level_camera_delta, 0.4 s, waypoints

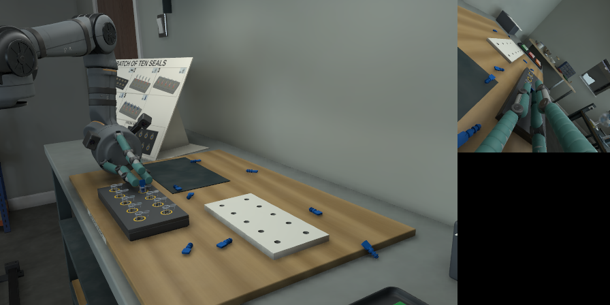R -175 218 703, 49 11 -87, 6 -99 -10, 13. Base. Camera 278, -1 25 97, 100 4 0

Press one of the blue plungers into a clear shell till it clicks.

R502509501501500502510
